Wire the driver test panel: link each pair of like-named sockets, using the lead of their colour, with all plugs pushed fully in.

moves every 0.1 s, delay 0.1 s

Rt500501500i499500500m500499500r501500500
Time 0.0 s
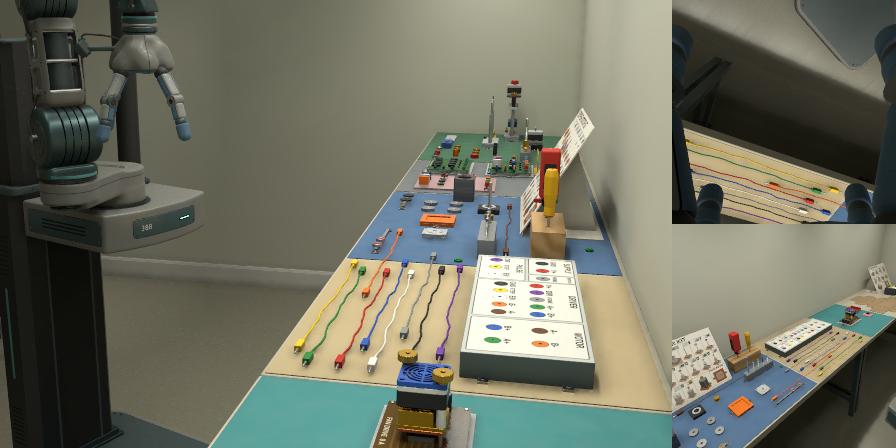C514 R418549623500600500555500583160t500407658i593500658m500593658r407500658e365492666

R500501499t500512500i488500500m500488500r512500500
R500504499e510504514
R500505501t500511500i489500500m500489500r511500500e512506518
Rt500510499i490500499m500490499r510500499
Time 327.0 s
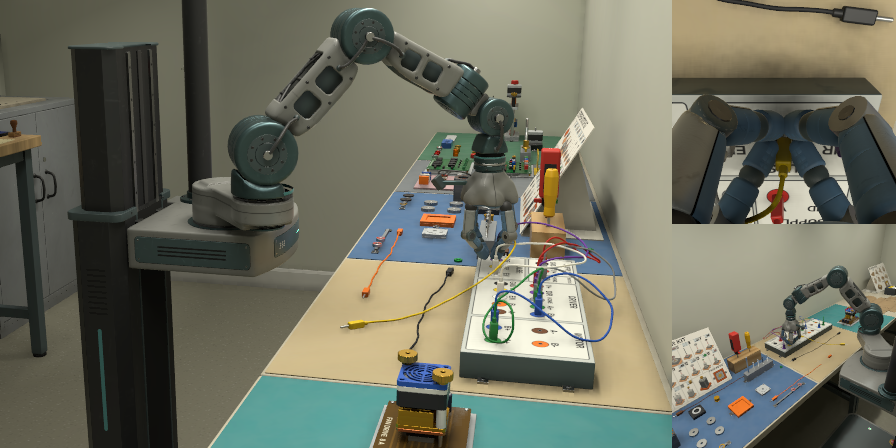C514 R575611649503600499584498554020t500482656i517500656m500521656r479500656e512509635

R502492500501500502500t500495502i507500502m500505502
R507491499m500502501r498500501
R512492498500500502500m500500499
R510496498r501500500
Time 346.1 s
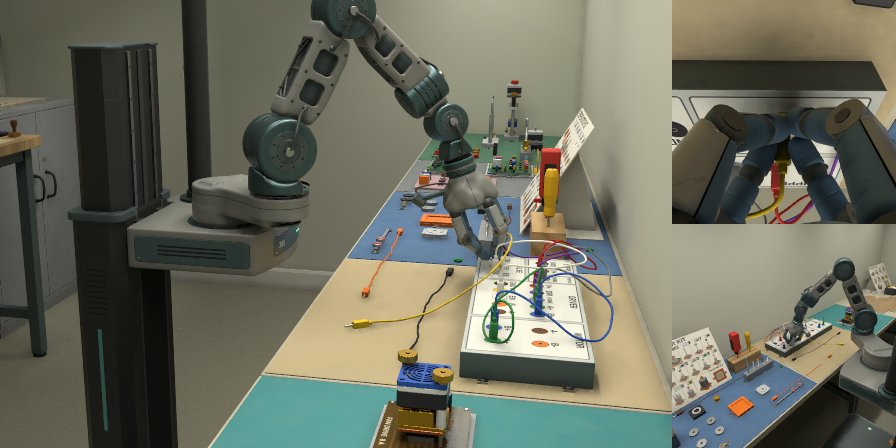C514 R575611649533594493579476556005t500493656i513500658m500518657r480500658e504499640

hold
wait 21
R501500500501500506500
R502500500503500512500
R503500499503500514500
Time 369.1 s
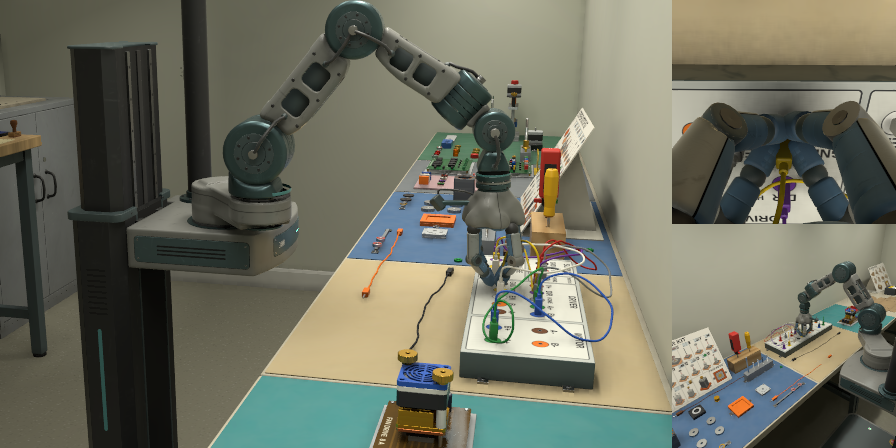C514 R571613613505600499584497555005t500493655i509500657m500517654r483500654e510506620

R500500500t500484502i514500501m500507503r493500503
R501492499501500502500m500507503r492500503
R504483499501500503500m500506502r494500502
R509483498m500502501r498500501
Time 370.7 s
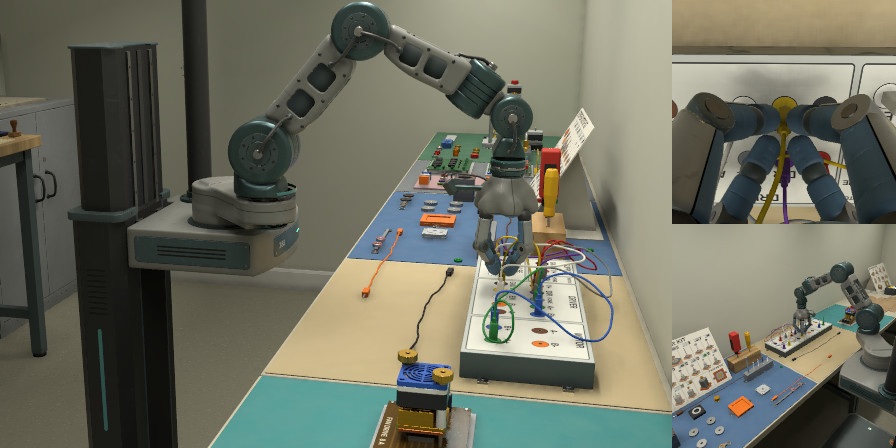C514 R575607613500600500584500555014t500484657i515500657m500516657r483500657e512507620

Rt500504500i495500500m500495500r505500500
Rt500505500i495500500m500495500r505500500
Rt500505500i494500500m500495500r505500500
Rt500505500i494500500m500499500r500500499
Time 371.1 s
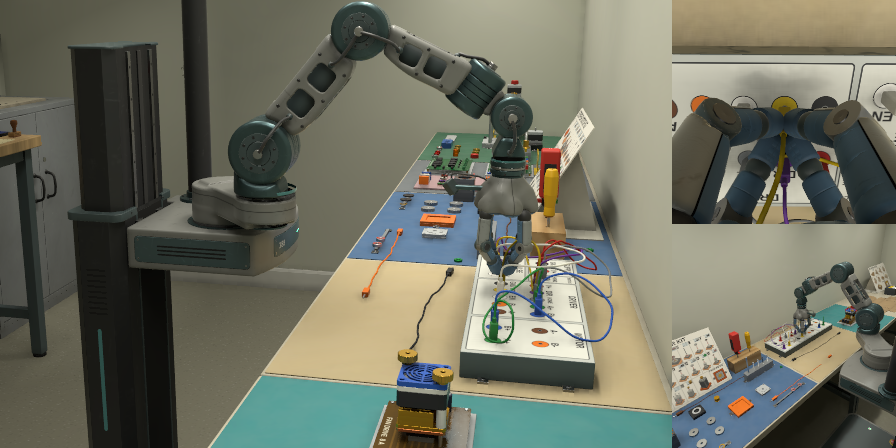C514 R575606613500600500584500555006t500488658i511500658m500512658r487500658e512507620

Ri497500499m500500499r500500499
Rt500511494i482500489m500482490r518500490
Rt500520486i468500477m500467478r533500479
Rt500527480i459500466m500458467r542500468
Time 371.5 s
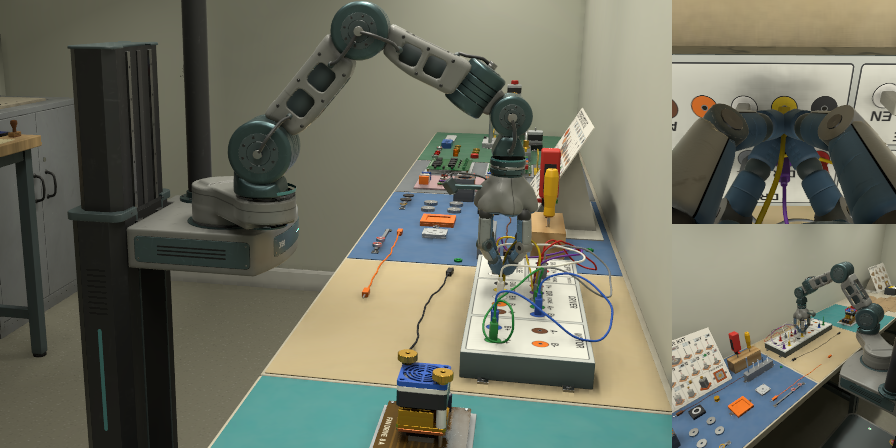C514 R575606613500600500584500555001t500491658i509500658m500511658r489500657e512507620

hold
Rt500523484i465500472m500465474r536500474
Rt500519487i470500478m500472480r531500479
Rt500516490i475500483m500477485r525500484
R499504500t500512493i480500488m500482490r520500489
Rt500508496i486500492m500488494r514500493
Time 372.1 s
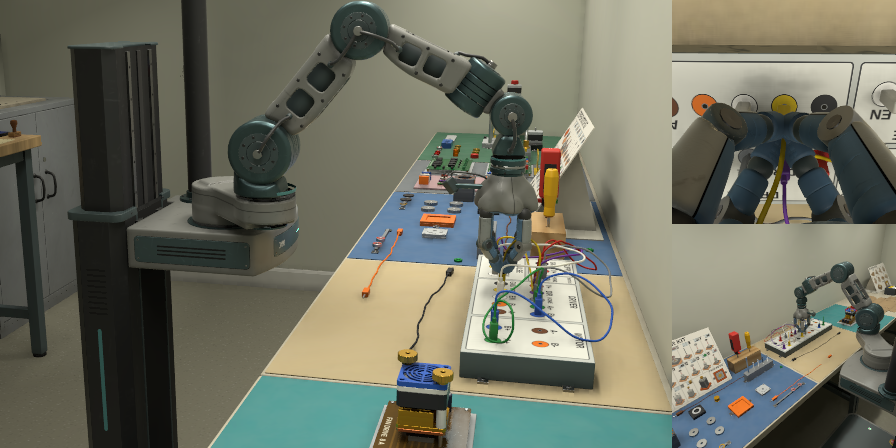C514 R575606613500600500584500555000t500491657i508500658m500508657r490500658e512507620

Rt500505498i491500495m500493497r509500496
R499505500
hold
R499508500
R499510500
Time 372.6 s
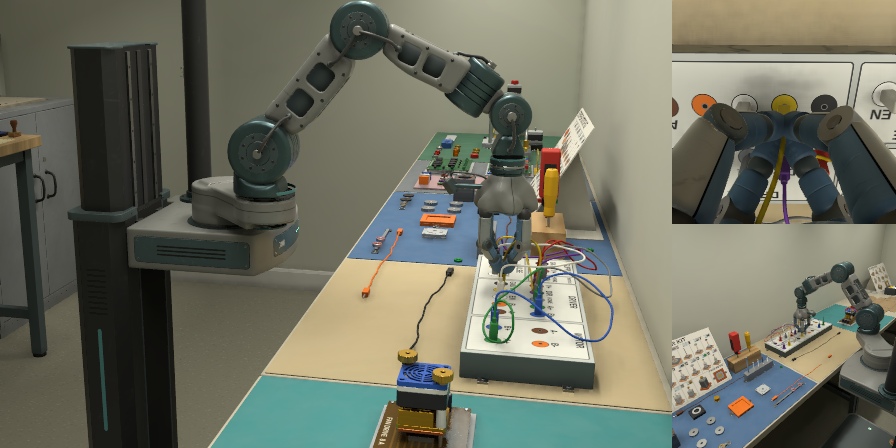C514 R575606613501600500584500555000t500491658i508500658m500509657r490500658e512507620

R498513500
R498517500
R498519500
R500517500
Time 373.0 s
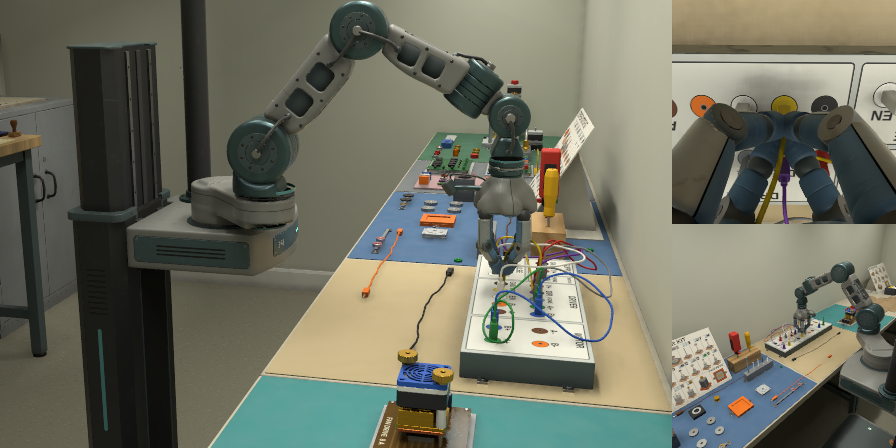C514 R575608613501600500583499555000t500491658i508500658m500510658r489500658e512507620

R500516499t500506497i489500495m500489495r512500495
Rt500507496i488500494m500488494r513500493
Rt500508496i487500493m500487493r514500493
Rt500508495i486500492m500485492r516500492
hold
R500512499t500503497i493500495m500492495r509500494
R500507499t500492500i507500499m500505498r496500498
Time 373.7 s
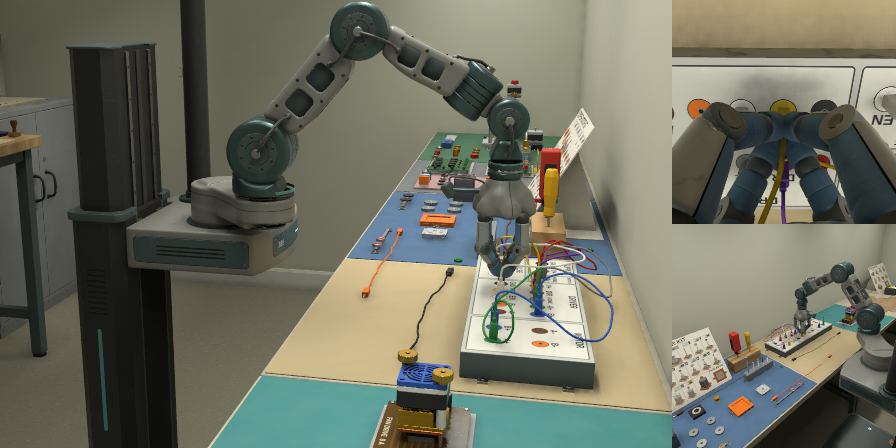C514 R575608613501600500583499555000t500491657i508500658m500510658r489500658e512507620

R500504499t500484501i516500500m500514500r487500500
R500500499t500483501i518500500m500516500r485500500
R500495499t500489501i517500501m500516501r485500501
R500491500t500496500i507500500m500507500r494500500
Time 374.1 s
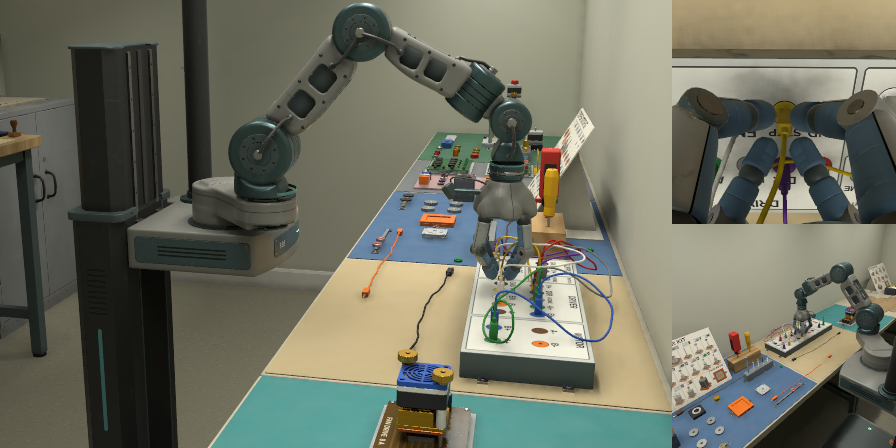C514 R575607613500600500584500555031t500475657i524500657m500524657r475500657e512507620

R500487500i501500500m500501500r499500500
R500483500
R500488500
R500496501
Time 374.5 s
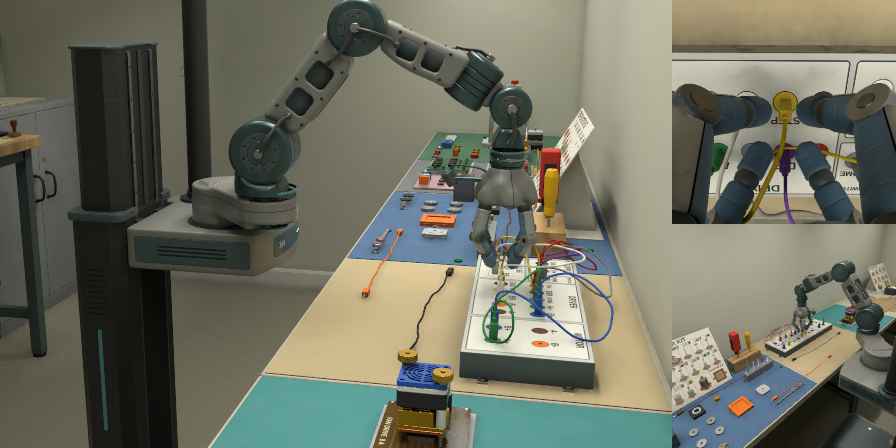C514 R575602613500600500584500555033t500474657i526500657m500526657r474500657e510505621

hold
hold
R500488500
R500477501500501500500
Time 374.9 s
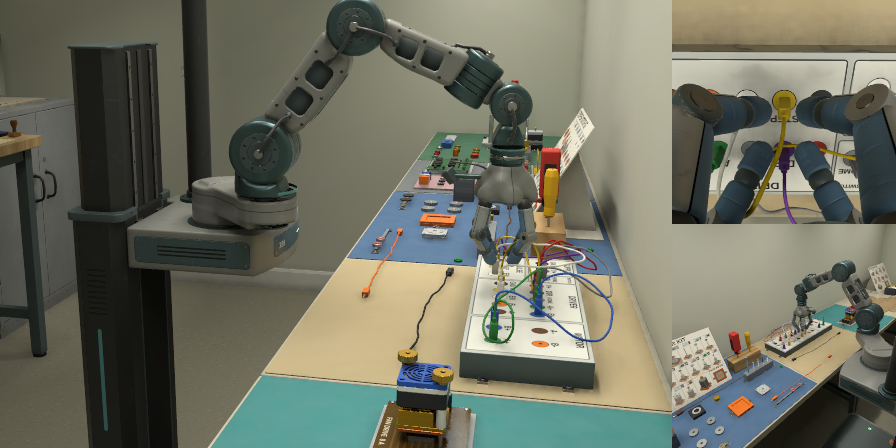C514 R575600613500600500584500555032t500474657i526500657m500526657r474500657e510505621

R498476507502507500500
R496483514505513499500
R494491518506516499500
R493496520506517500500
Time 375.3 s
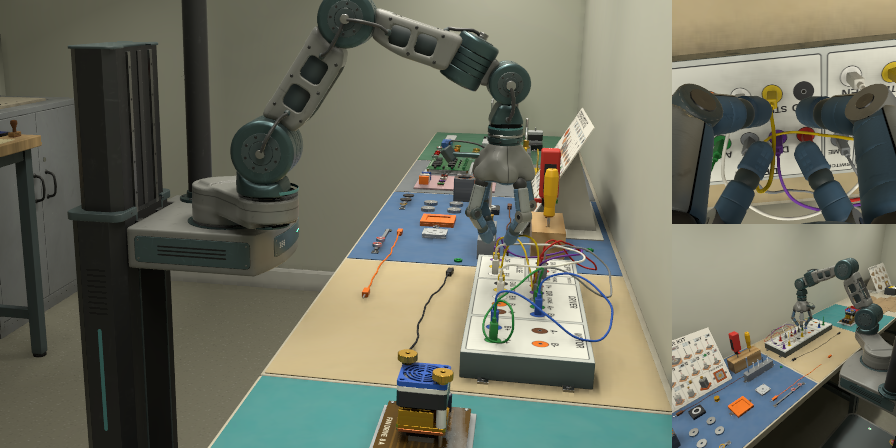C514 R573592618502600505591497541032t500474657i526500657m500525657r474500657e505501622

R493500521506517500500e492498498
R494500521507517500500
R493500520507517500500
R494500521507517501500
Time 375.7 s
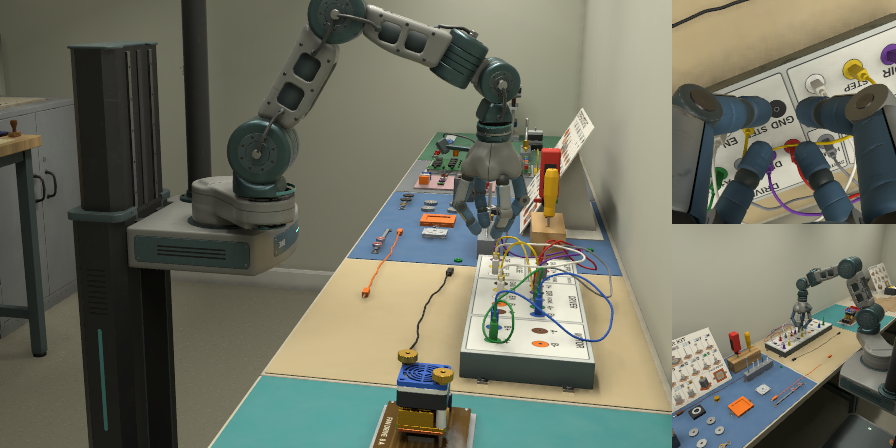C514 R570592627504599513599494516032t500474657i526500657m500525657r474500657e502500621

R494500522507516502500
R494499520507516502500
R494499520507517502500
R494499521507517502500
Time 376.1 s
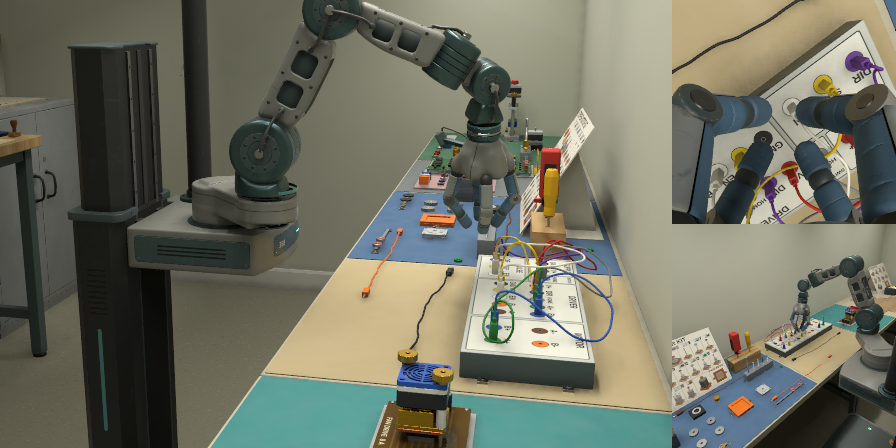C514 R568591637506597522599496490032t500474657i526500657m500525657r474500657e500498623

R494500520507517502500
R495500520507516503500
R494499520508516504500
R494499520508516504500
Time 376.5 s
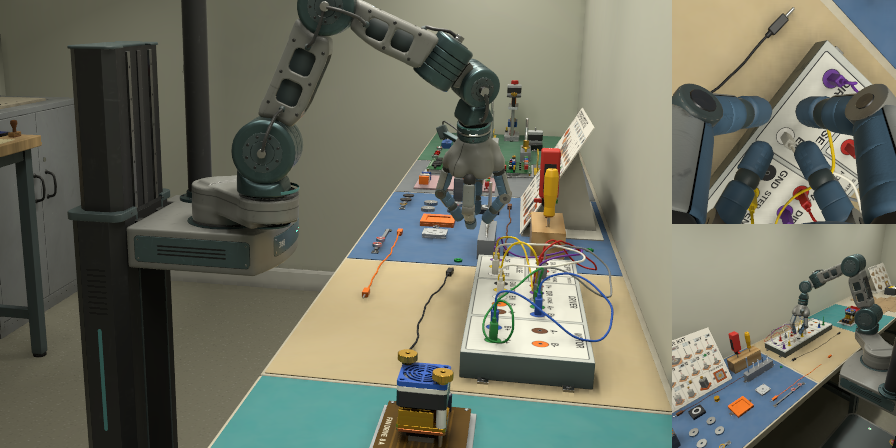C514 R566591646508595530594503466032t500474657i526500657m500525657r474500657e498497624

R495499519507516504500
R495499519507516504500
R494500519508516505500
R494502519508515505500
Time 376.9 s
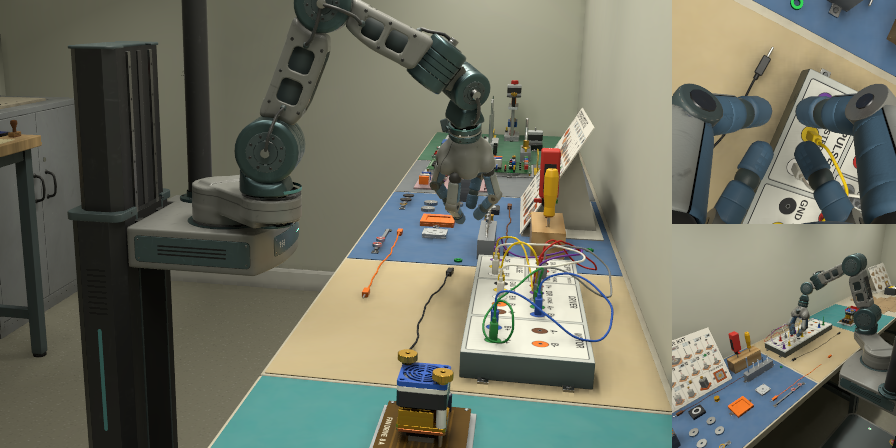C514 R563591654510592538582513445032t500474657i526500657m500525657r474500657e496496625

R495506519508515505500
R495511519508515505500
R494518518508515506500
R495525517508515506500
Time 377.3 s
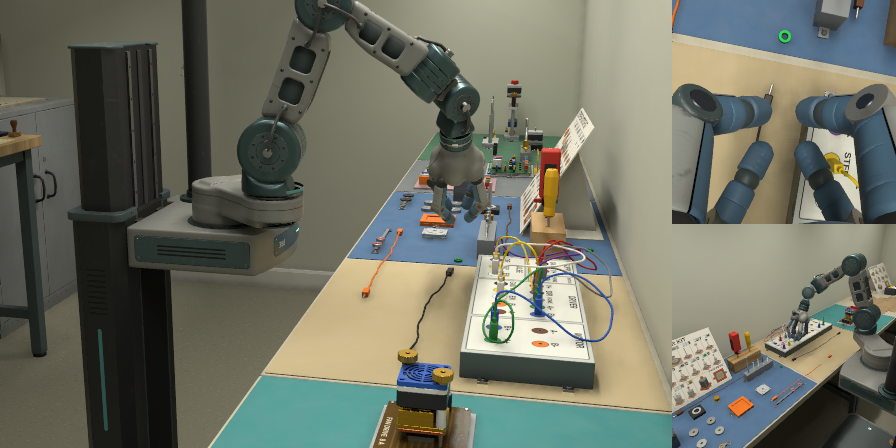C514 R561595663512588546566527430032t500474657i526500657m500525657r474500657e498496626

R496530514507513506500
R497532510506510505500
R498529505503506503500
R499522502501503501500
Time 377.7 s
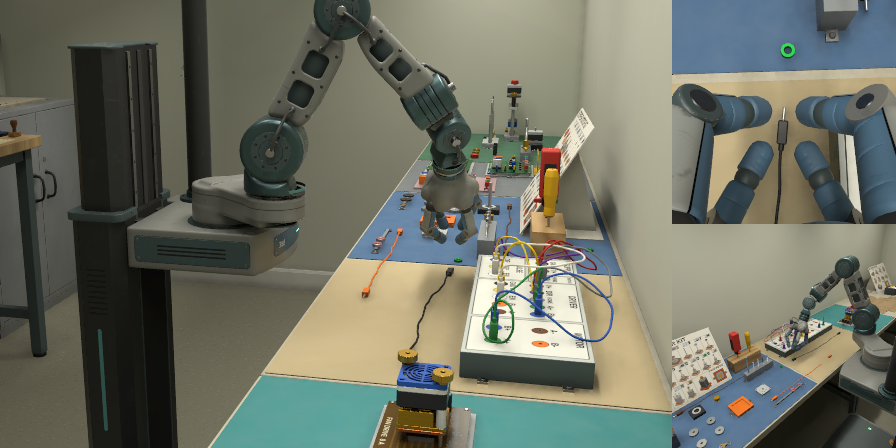C514 R560608668513585551553537424032t500474657i526500657m500525657r474500657e506500627

R499512500
R500504500
hold
hold
hold
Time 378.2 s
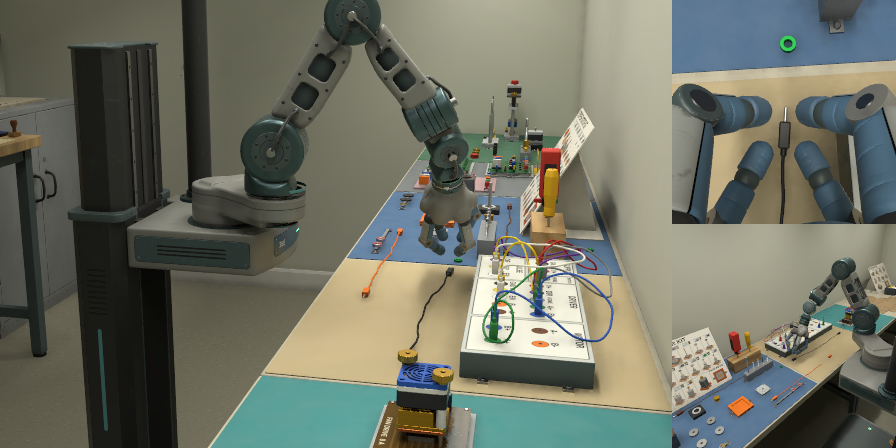C514 R560612668514585551552538423032t500474657i526500657m500525657r474500657e509501627

R501518501500502500500
R501534501500504499500
R500531501
R499518500t500505500i496500500m500496500r505500500
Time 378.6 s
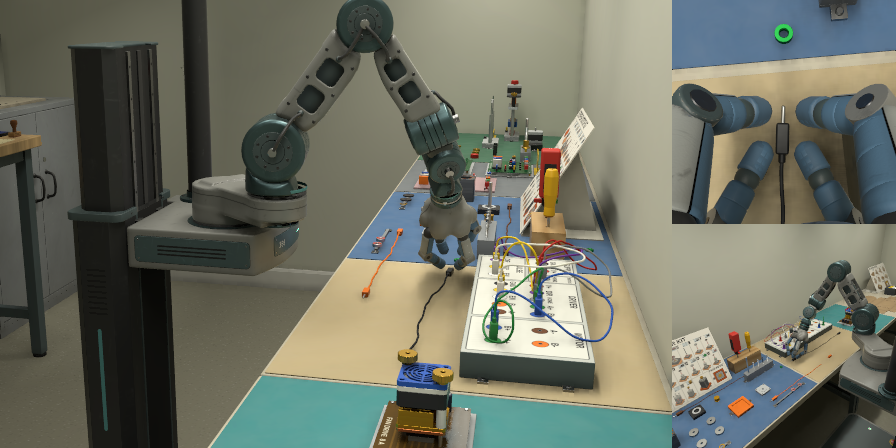C514 R560622668516585551550537422032t500474657i526500657m500525657r474500657e516505627

R499509500
R500506500i496500500m500496500
Rt500505500i496500500m500501501r498500501
R500504501t500505500i496500500m500504501
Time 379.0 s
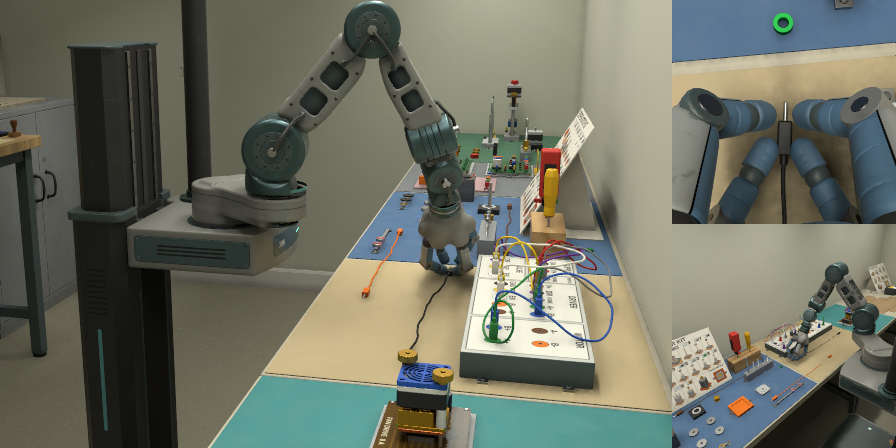C514 R560623668517585550550537422022t500479657i521500657m500520656r481500656e517507627

Ri496500500
Rt500505500i496500500
R500503500t500505500i496500500m500504502
Rt500505500i496500500
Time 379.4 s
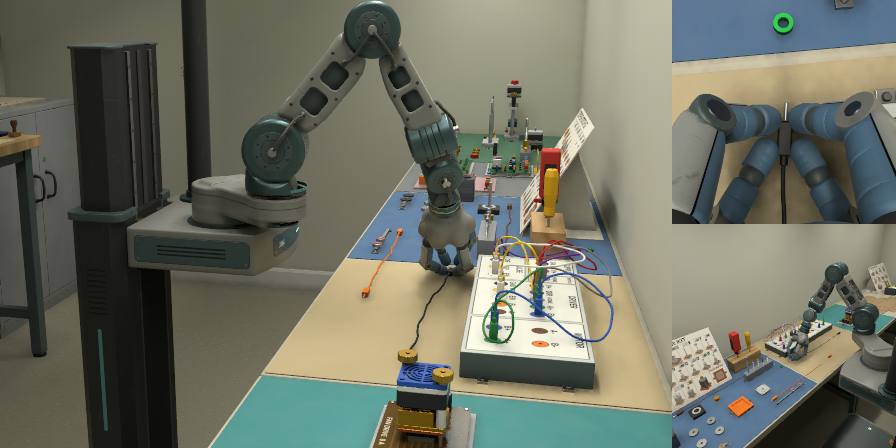C514 R560624668516585550550537422016t500486657i517500657m500520655r481500656e517507627

Rt500505500i496500500
R500502500t500505500i496500500
Rt500505500i496500500
Rt500505500i495500500
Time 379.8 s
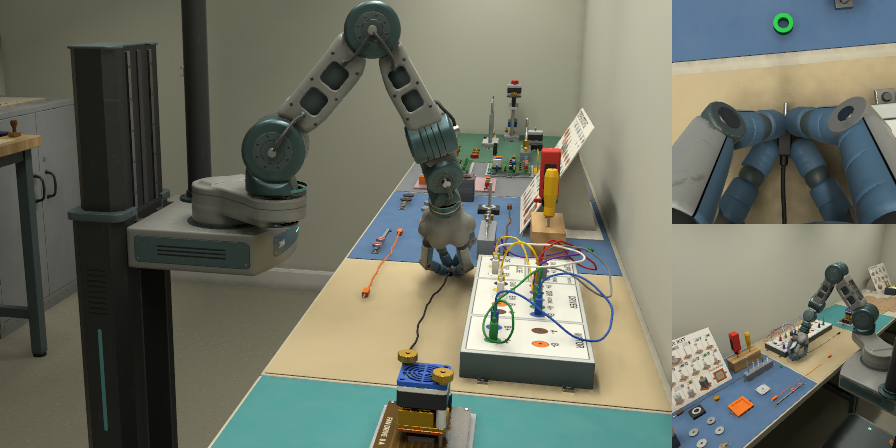C514 R560623668516585550550537422011t500490658i513500658m500520656r481500656e517507627

Rt500501500i495500500
Ri494500500
Rt500503498i496500498m500503501
Rt500511495i486500492m500492497r508500497
Rt500518490i476500484m500482491r519500490
Rt500522486i469500478m500474485r526500485
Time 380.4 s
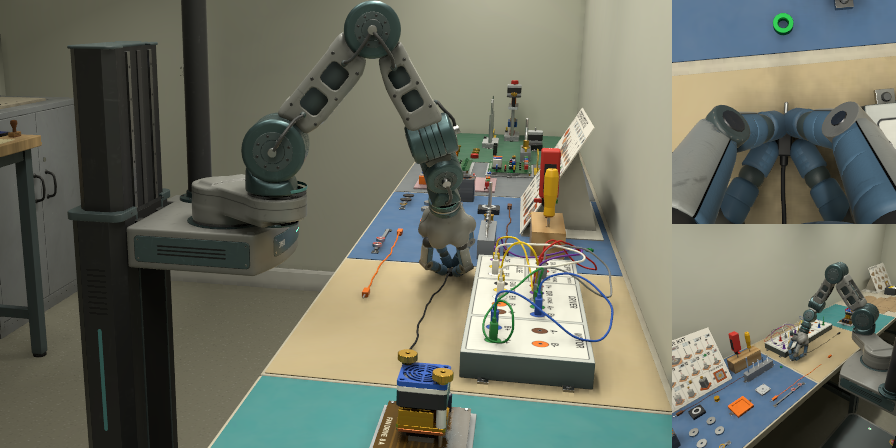C514 R560624668516585550550537422008t500492658i511500658m500519655r482500655e517507627

R500497500
R500491500i471500479
R500483500t500518488i474500482m500480488r520500488
R499476499t500514492i479500487m500485492r515500492e480490498
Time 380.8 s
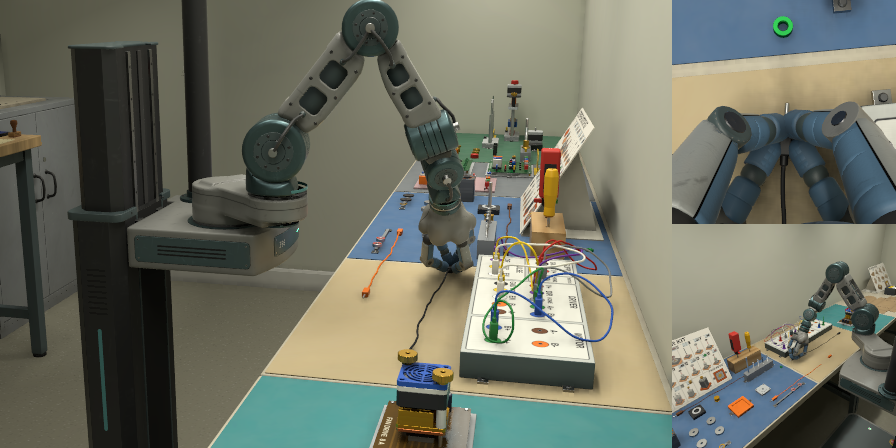C514 R560620668516585550550537422006t500494657i510500658m500518655r483500655e514504627

R499474499
R500475501
R501485502
hold
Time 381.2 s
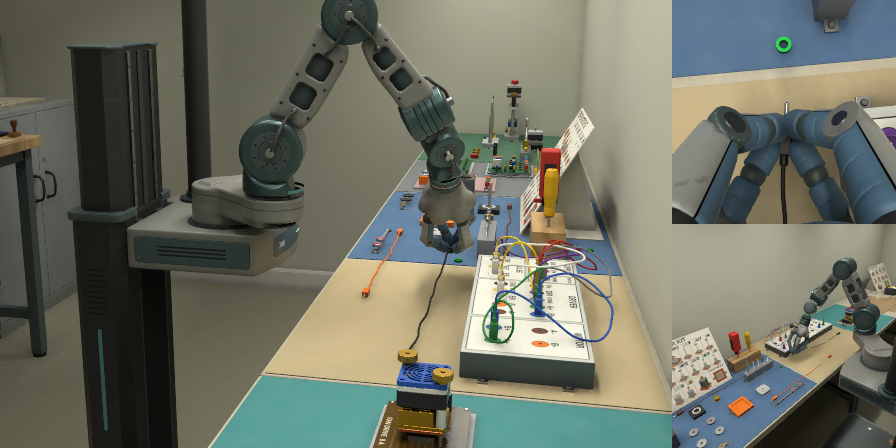C514 R560610668516585550550537421006t500493657i511500658m500518655r483500655e507500627

hold
hold
hold
R498497492499498498500
R497494485497495495500
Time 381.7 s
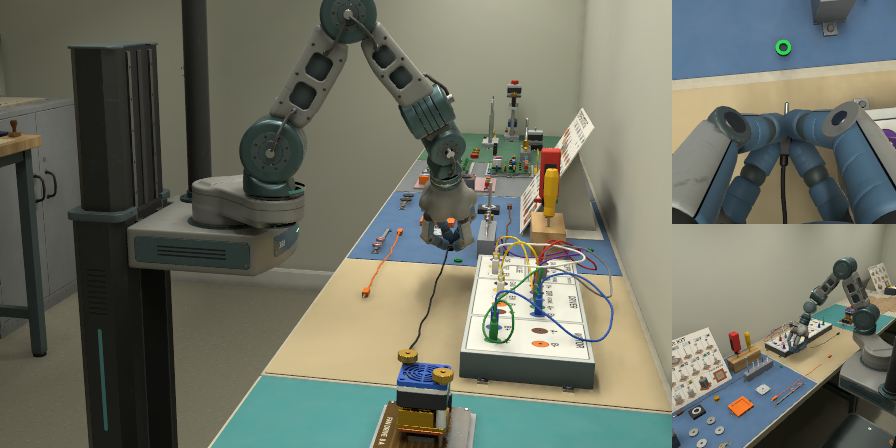C514 R560610668516585550550537422006t500493657i511500658m500518655r483500655e506500626

R496493482494492492500
R496494483492490491500
R496494485491488490500
R495494484490488490500
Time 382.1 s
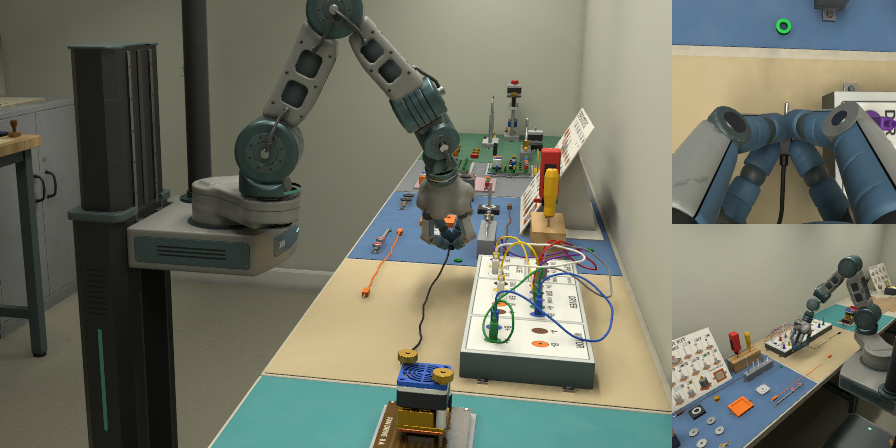C514 R559608660521587545563523426006t500493657i511500658m500518655r483500655e498497625

R496495484490488490500t500516490i477500485m500483491r517500490
R496495484490488491500t500515491i478500486m500484492r515500491
R496495483490488491500i477500485m500483491r517500490
R496495483490487491500i478500487m500484492r515500492
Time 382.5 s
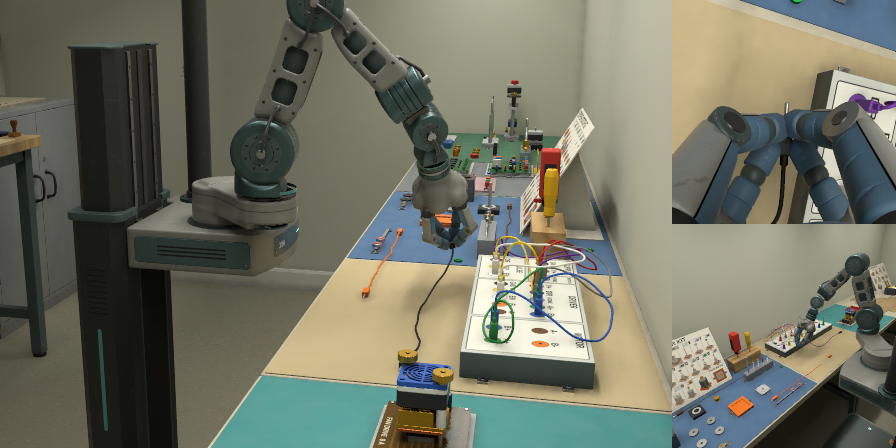C514 R557605653526590536578502437006t500493657i511500658m500519655r483500655e490495624

R497495484489487491500t500516490i476500484m500482490r518500490
R498495484489488492500t500518489i473500482m500479488r521500488
R498494483489488493500t500520487i471500479m500476486r523500486
R499494483489488493500
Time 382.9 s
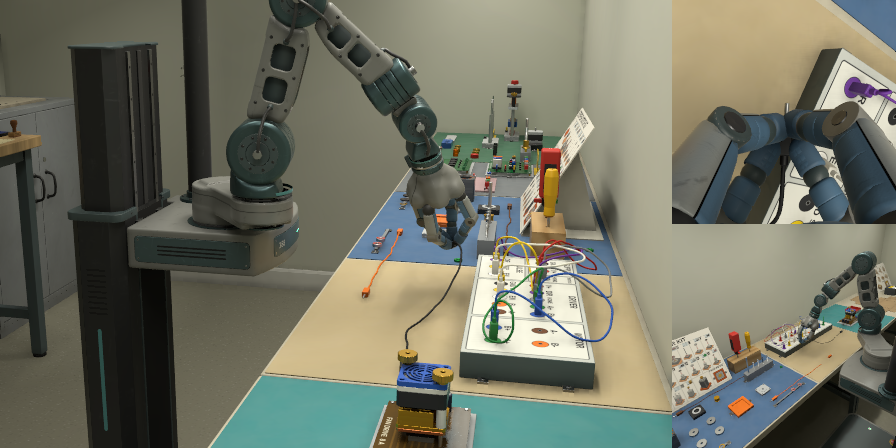C514 R556603646532591527587483454006t500494657i510500658m500518655r483500655e483494624

R501495484489488493500
R502494484488487493500
R503494484488487493500
R505494485488488494500
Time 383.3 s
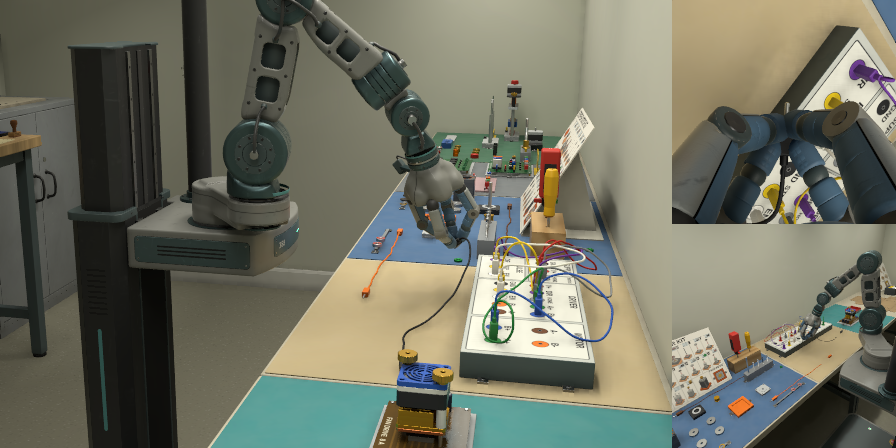C514 R556601638537591518591467476005t500494657i510500658m500518655r483500655e478493623

R508494486488488494500
R510494487488488494500t500518489i474500482m500480488r520500488
R511495487487488495500t500519488i472500481m500478487r521500487
R512495488487488495500t500520487i471500479m500476486r523500486
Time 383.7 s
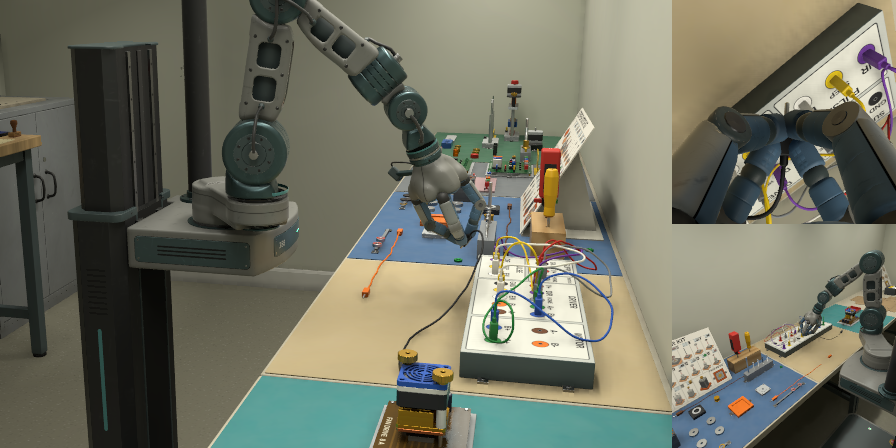C514 R560598632543590509590457500005t500494657i510500658m500518655r483500655e477493624

R514495490487488495500
R514496490487488496500
R515499491487488496500
R515502491486488496500
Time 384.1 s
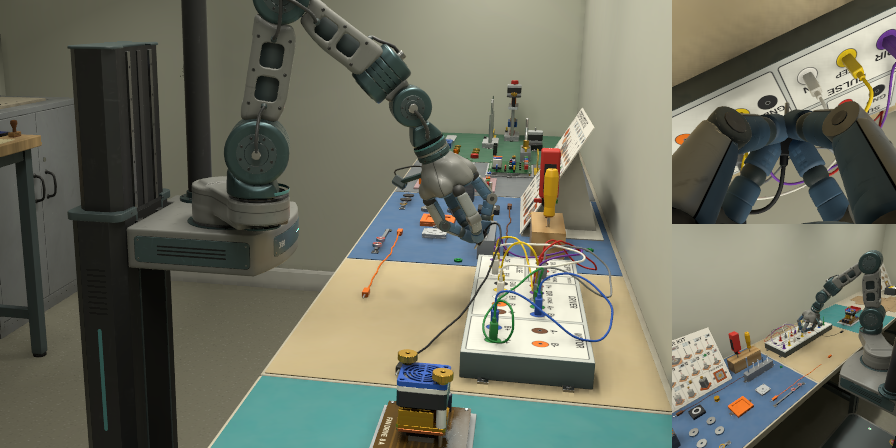C514 R566596627548588501585454525005t500494657i510500658m500518655r483500655e480493624

R514506491486488496500
R513510492486489497500
R510515494487490497500
R507519497489491498500
